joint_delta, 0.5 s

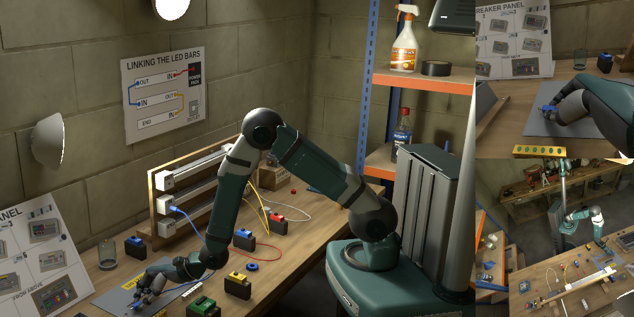R joints 17 45 122 -43 60, 623 -132 25, 63 35 -69, 49 -87 0, 3, tips 16 34 124, 16 58 125, 7 44 65. Torso joints 640. Base. Camera 581 1018 822, -17 -93 -33, -98 18 0

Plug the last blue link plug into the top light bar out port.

R502321540643506497t500507498i501493498m500500498 B500500500
